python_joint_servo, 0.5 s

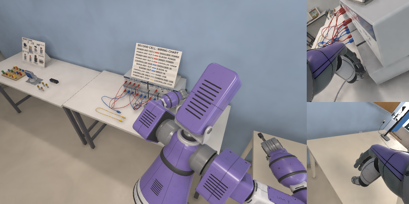R joints 82 71 -68 127 41 -88 94, 467 -307 192, 7 6 -100, 78 -62 2, 25, tips 15 27 124, 24 67 125, 7 66 125, -10 41 66. L joints 57 44 -36 73 19 -102 121, 496 475 41, 12 4 -99, 35 -94 1, 12, tips 15 -32 124, 23 -59 125, 7 -59 125, -10 -42 56. Torso joints 468. Base. Camera -326 -222 1113, 48 54 -69, 73 -69 -3
right.servo_j([1.435, 1.245, -1.183, 2.211, 0.716, -1.530, 1.644])
right.gripper.move(0.025)
right.move_thumb(0.015, 0.027, 0.124)
right.move_index(0.024, 0.067, 0.125)
right.move_middle(0.007, 0.066, 0.125)
right.move_ring(-0.010, 0.041, 0.066)
left.servo_j([1.002, 0.776, -0.626, 1.279, 0.328, -1.781, 2.118])
left.gripper.move(0.012)
left.move_thumb(0.015, -0.032, 0.124)
left.move_index(0.023, -0.059, 0.125)
left.move_middle(0.007, -0.059, 0.125)
left.move_ring(-0.010, -0.042, 0.056)
torso.move(0.468)
base.move(0.000, 0.000, 0.000)

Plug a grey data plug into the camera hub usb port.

right.servo_j([1.435, 1.243, -1.183, 2.210, 0.716, -1.531, 1.643])
right.gripper.move(0.026)
right.move_thumb(0.015, 0.026, 0.124)
right.move_index(0.024, 0.066, 0.125)
left.servo_j([1.022, 0.762, -0.631, 1.240, 0.319, -1.765, 2.105])
left.gripper.move(0.000)
left.move_thumb(0.017, -0.056, 0.114)
left.move_index(0.021, -0.047, 0.120)
left.move_middle(0.006, -0.048, 0.120)
left.move_ring(-0.010, -0.042, 0.057)
